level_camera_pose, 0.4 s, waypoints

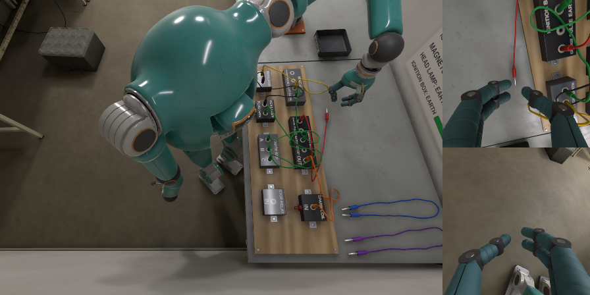R -401 1220 284, -42 74 52, 30 -43 85, 17, tips 0 -18 145, 12 16 146, -12 16 146. L 396 672 439, -3 100 0, -96 -3 29, 16, tips 0 17 145, 12 -16 146, -12 -17 146. Base. Camera 1580, -5 93 36, 100 5 0
R400805321458574552530457585017t500500500i500500500m500500500 L599668360497600500404497529016t500500500i500500500m500500500 B500500500

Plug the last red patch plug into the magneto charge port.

Ri500500501m500500501 L599693357500600501402500518017
